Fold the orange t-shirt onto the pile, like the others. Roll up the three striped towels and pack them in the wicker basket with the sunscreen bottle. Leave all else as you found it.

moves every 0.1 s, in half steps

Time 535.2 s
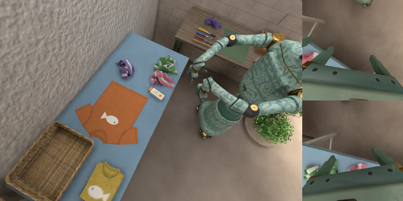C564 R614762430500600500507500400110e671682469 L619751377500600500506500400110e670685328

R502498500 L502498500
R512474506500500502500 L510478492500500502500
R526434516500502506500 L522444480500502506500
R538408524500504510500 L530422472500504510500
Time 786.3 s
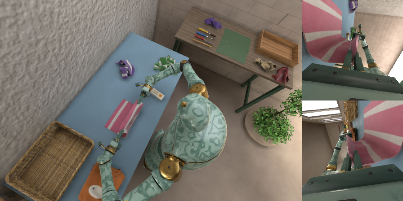C564 R503754361457513410502599514009e591719431 L479755310543513589510401510008e483712204

R504502502468512430500 L502502496466490432500e492482506
R504502502468512430500 L500502496466488432500
R504502502468512430500 L500502496464488432500
R504502502468512430500 L500502496464490432500
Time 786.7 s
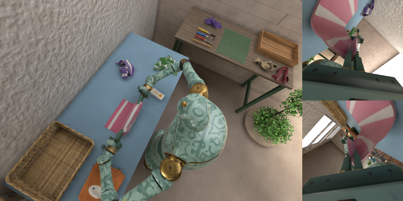C564 R503754361457514411552585488009e589716431 L479755310543514589459415533008e482709205

R504502502468510432500 L500502496466490432500
R504502502468510432500 L500502496466488432500
R504502502468512430500e490478506 L500502496466488432500
R504500502468512430500 L500502496464490432500e490478508
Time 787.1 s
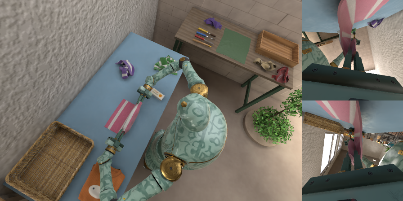C564 R503754361457513411584543466009e587713432 L479755310542513590421457544008e480707206

R504500504468510430500 L500502496464490432500
R504502502468510430500 L500502496466490432500
R504504502468510430500 L502502496466490430500
R504502502468510430500 L502502494464490432500
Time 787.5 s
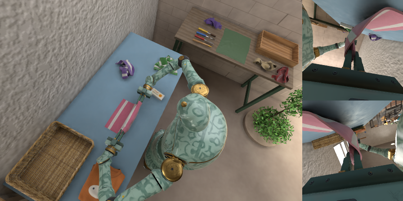C564 R503754361457513411590494456009e585709433 L479755310543513589410506542008e478703209

R504502502468510430500 L502500496464490432500
R504502502468510430500 L502500496464490430500e498494502
R504502502468510428500 L502502496466490430500
R504502500468510428500 L500502496466488432500e502504498
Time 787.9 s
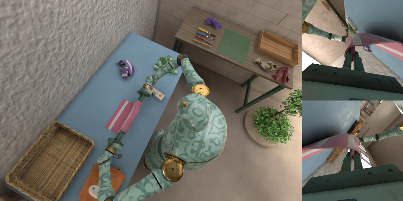C564 R503754361458514410563434460009e582706433 L479755310543513589429566524008e477701210

R504502502468510430500 L500502496464490432500
R506502502468510430500 L502502496464490430500e502498496
R504502500468510430500 L502502498466490430500e504506494
R504500500468510430500e496492500 L502502496466490430500
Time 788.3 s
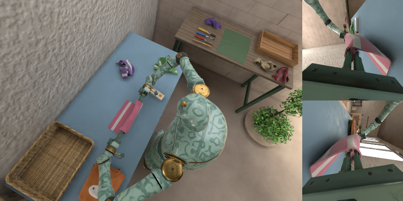C564 R503754361458514410517404477009e579702433 L479755310543513589471596499008e478702209

R504500500466512430500 L502502496466490430500e502498496
R504502502466512430500e502500500 L502500498466488432500
R504500500468510430500 L502500498466488432500e502498496
R504500500468510430500 L502500498466490432500
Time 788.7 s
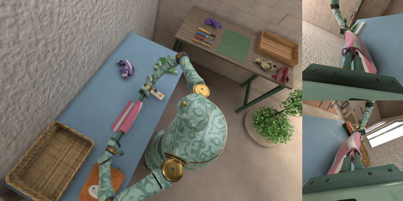C564 R504755361458514410464407502009e578701433 L479755310542514590524593474008e478701209

R502500500466510430500 L500500496466490430500
R500500500466510432500 L500498498466490432500
R502500500470510438500 L500500500470490436500
R502498500482506462500 L500500500482494460500
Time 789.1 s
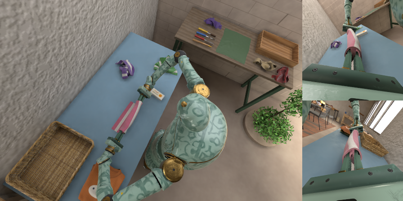C564 R504755361458514410427437525009e574697432 L479755309543513589566563459008e476698212

R502498500494502486500
hold
hold
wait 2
R510516496502500494500 L510514494494500498500
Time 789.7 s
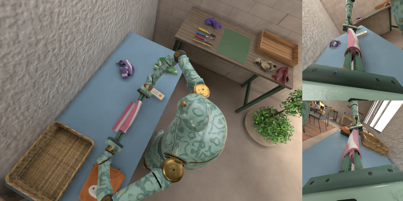C564 R504754361458514410425439526009e574696432 L479755309543514589567562459008e476698212

R520532492506502490500 L520532490488498498500
R524536490508502490500 L522536488486498500500
R524536490510500490500 L524536488486500500500
R522536490508500488500 L522538488484500500500
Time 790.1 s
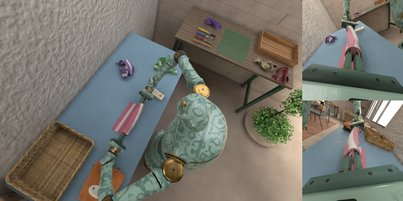C564 R508762359458522412422442523009e574697432 L484763307542522588568558454008e476699211

R522536490508502488500 L522536488484498500500
R520536492510502488500 L520536490486498500500
R518536492510502488500 L518536492484498500500
R516534492510502488500 L516536492484498500500
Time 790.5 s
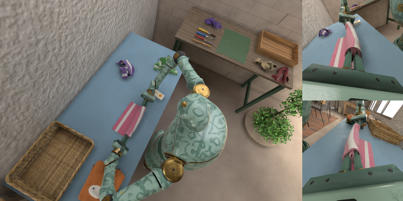C564 R512771357459531414417448521009e574699431 L488771305540531586568552449008e476699212

R516534494510502488500 L514534492484498500500
R516534492510502488500 L514534492484498500500
R516532494510502488500 L514532492486498502500
R510520496506500492500 L510520494490500500500
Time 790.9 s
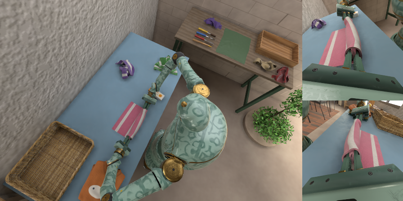C564 R515778355460541418413454519009e572700431 L491779304539541583569547445008e475700213

hold
L500500500498500500500
hold
hold
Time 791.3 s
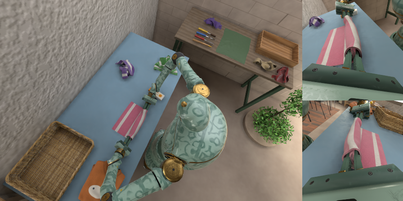C564 R516779355461542418413454518009e572700431 L491780304539542582569546444008e475700214

R502498500500500500510 L500498498
R502500500500500500505
hold
R500498500
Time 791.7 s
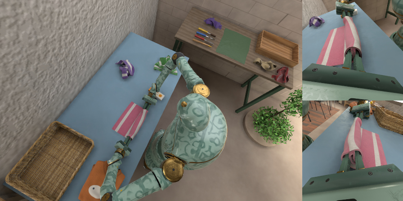C564 R516779355461542418413454518015e572700431 L491779304539542582569546444008e475700214

hold
hold
R502500502
R504496508502498502500
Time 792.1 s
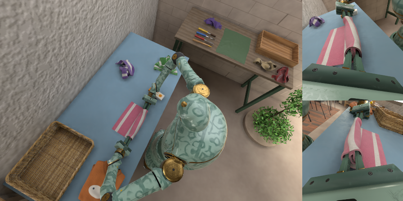C564 R516779356461542418413454518015e572700431 L491779304539542582569546444008e475700214

R506492512504496506500
R508492516504496508500
R510492518504496508500
R510492518504498506500
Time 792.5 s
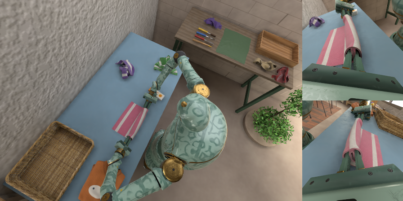C564 R517777359461542418415449514015e574698432 L491779304539542582569546444008e475700214

R510490516502496506500
R508490516502496508500
R508492514504496508500
R506494508
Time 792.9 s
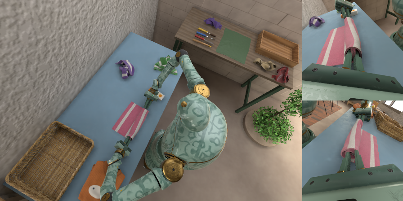C564 R519775362461542418418444510014e577695433 L491779304539542582569546444008e475700214

R502498502
hold
hold
R502486500504496510500
R502472500508490520500
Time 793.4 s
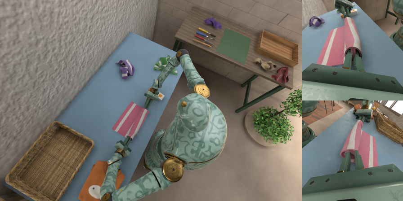C564 R519774362461542418420440507014e578695433 L491779304539542582569546444008e475700214

R502468500510488524500
R504470500510488522500
R504470500510488522500
R504468498508488524503
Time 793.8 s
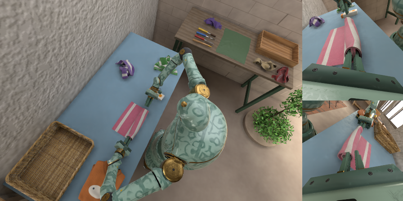C564 R520768363461542418430428496014e583691434 L491779304539542582569546444008e475700214

R502468500508490524500
R502472500510488526505
R502482500520478544500e526506504
R502492498530468564506e536532504
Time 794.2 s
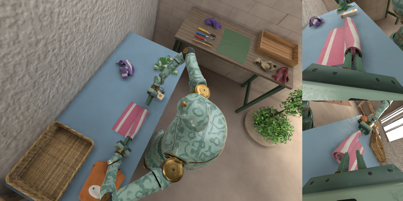C564 R520762362461540417458412477028e588690435 L491779304539542582569546444008e475700214

R502500500534464572500e542544504
R500500502536464572505e534542500
R500500500536464572500
R502500500536464574506
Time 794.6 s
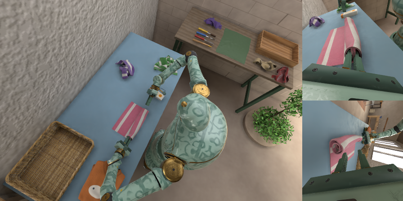C564 R520762363461541417520416449039e595699435 L491779304539542582569546444008e475700214

R500498500534464572500
R500498500534464572505
R500500500534464572500
R502500500534464574506
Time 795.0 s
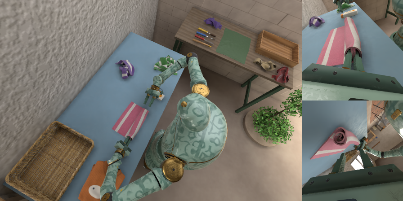C564 R520762363461541417567451444044e598702435 L491779304539542582569546444008e475700214

R502500500534466574500
R500498500534464572505
R500498500536464572500
R500500498536464574504
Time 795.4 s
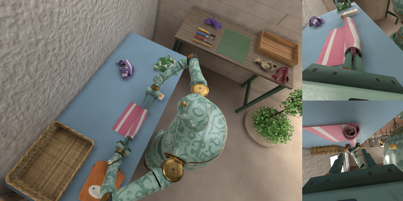C564 R520762363461541418592519466059e601705434 L491779304539542582569546444008e475700214

R502500498534464574500
R502498500536462576503
R500498500538462578500
R500500500536462576504
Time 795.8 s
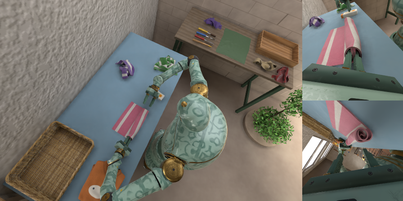C564 R520762363461541418568573504066e602708434 L491779304539542582569546444008e475700214

R500500500536464576500
R500498500536464576503
R502498500536462576500e504502500
R502500500536462576504
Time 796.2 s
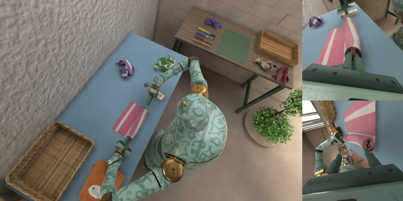C564 R520762363460541418511591540073e604710433 L491779304539542582569546444008e475700214

R500500500536462576500
R500500500536462576503
R500500498536462576500
R500500498536462576504
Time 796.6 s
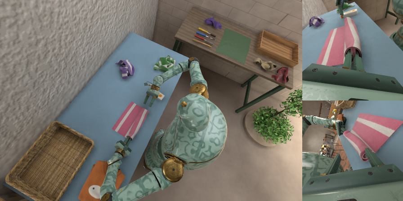C564 R520762363461541417449565556080e605712433 L491779304539542582569546444008e475700214

R502498500536462576500
R502500500534464572500
R500512492528472552500
R496524486522482530500
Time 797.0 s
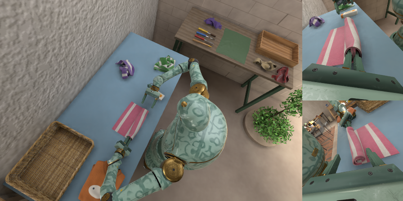C564 R520764362461542418415519550080e605715432 L491779304539542582569546444008e475700214

R496528484520486520500
R496528484520488518500
R496528484518488520500
R498526486516488518500
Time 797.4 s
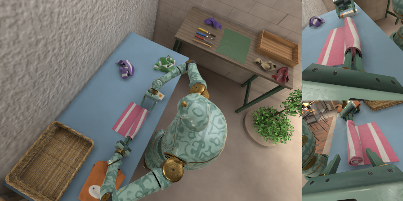C564 R519771358463548421409499542080e601718431 L491779304539542582569546444008e475700214

R500516492512492510500
hold
hold
R498514496e490502500
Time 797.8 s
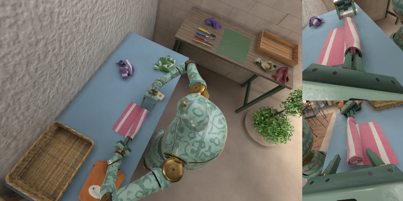C564 R519772357463550422409495540080e600718431 L491779304539542582569546444008e475700214

R494526492
R490530492500500502500
R492530492
R494530492
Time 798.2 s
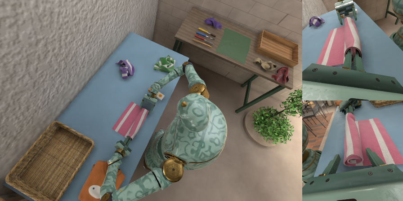C564 R517779355463549421408495540080e597722430 L491779304539542582569546444008e475700214

R494528492502498502500
R496516496
R500504498500500500500
hold
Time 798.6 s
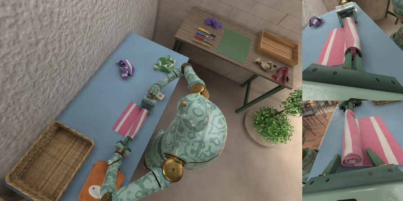C564 R516782355463549421408494539080e595725429 L491779304539542582569546444008e475700214

R500498500500500500488
hold
hold
hold
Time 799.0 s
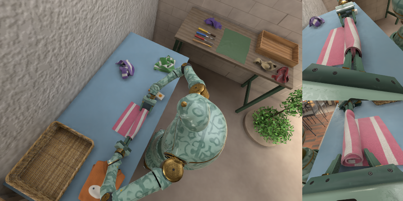C564 R516782355463550421408494539068e595725429 L491779304539542582569546444008e475700214

R502500500500500500489
hold
hold
R500500500500502500490
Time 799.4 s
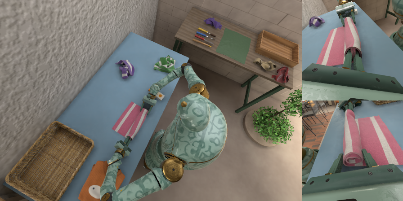C564 R516782355463550421408494539047e595725429 L491779304539542582569546444008e475700214

hold
R500498500500500500497
hold
hold
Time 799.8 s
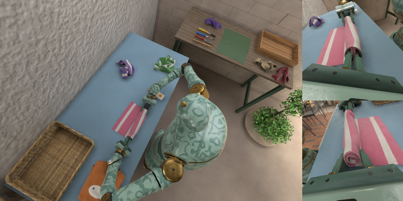C564 R516782355463550422408494540044e595725429 L491779304539542582569546444008e475700214

R502500500500500500490
hold
hold
R500500500500500500490
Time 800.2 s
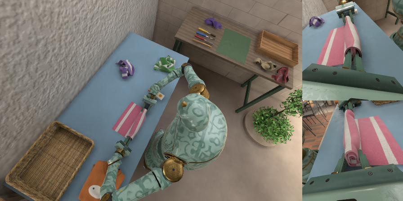C564 R516782355463549421408494540026e595725429 L491779304539542582569546444008e475700214

hold
R500500500500500500496
hold
hold
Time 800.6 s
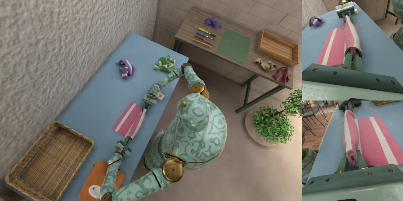C564 R516782355463549421408494540024e595725429 L491779304539542582569546444008e475700214

R502500500502500500490
R502500500502500500490
R502500500500500500490
R502500500500500500490
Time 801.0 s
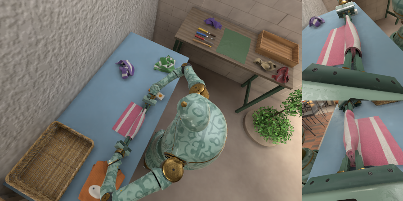C564 R516782355462549422408494540014e595725429 L491779304539542582569546444008e475700214

hold
hold
R500500500500500498493
hold
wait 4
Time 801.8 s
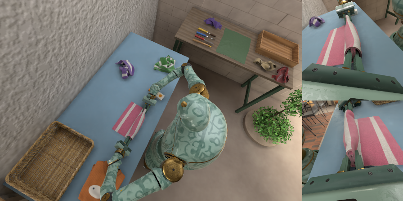C564 R516782355463550422408494540014e595724429 L491779304539542582569546444008e475700214

L500500500500500500510
L500500500500500500505
hold
hold
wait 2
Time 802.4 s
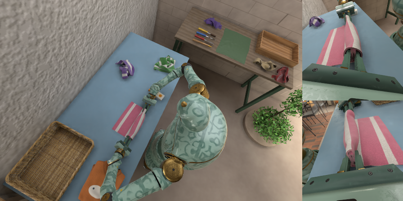C564 R516782355463550422408494540014e595724429 L491779304539542582569546444013e475700214

L500496496500502502500
L496494490502504506500
L494492484504504508500
L492492482504504508500
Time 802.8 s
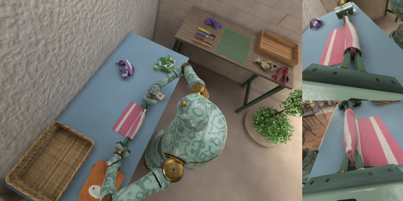C564 R516782354463550422408494540014e595725429 L490778301539542582566550443013e476699212

L492492484504504510500
L492492484506506510500
L494492484506506508500
L494492484504504508500
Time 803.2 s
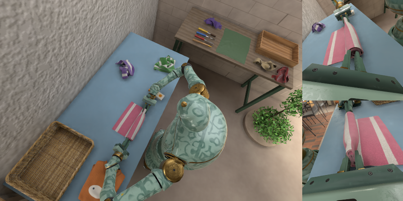C564 R516782355463550422408494540014e595724429 L489777298539542582560556443013e477698209

L494492488502504508500
hold
hold
L502500500
hold
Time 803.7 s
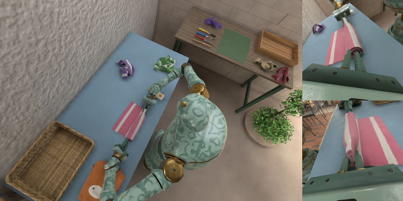C564 R516782355463550422408494540014e595724429 L488776297539542582557558442013e478696208

L500488500504502506500
L500470500510508516500
L500458500514512524503
L502456500514514526500
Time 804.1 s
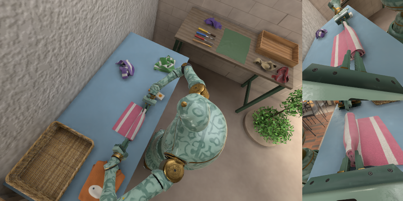C564 R516782355463550422408494540014e595724429 L488771297539542582547568444016e480694205

L502456500514514526500
L502456500514514526500
L502466500520520538506
L502484502528530556500e520524474
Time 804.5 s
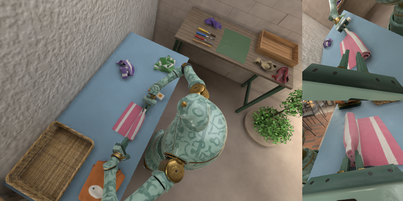C564 R516782355463550422408494540014e595724429 L488762297539541583522583449022e483691200

L500496502534536568506e522544474
L500500498536536572500
L500500498536536572505
L500498500536536572500
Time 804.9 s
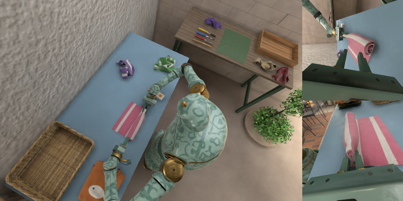C564 R516782355463550422408494540014e595724429 L488761297540541582462589474033e487698196

L500498500536536574506
L502500500536536572500
L502500500536536572505
L500500500536536574500
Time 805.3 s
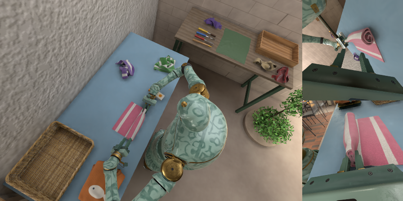C564 R516782355463550422408494540014e595724429 L488761297540540582417555513044e488701195

L500498500534534572506
L500498500534534572500
L500500500536536574505
L502500500536538574500
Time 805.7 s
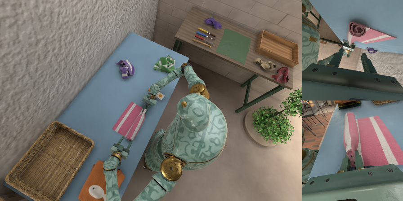C564 R516782355463550422408494540014e595724429 L488761297539541582410496544055e490703193

L502500500536536572504
L500500500536536574500e502502498
L500498500536536576503
L500498502538538578500
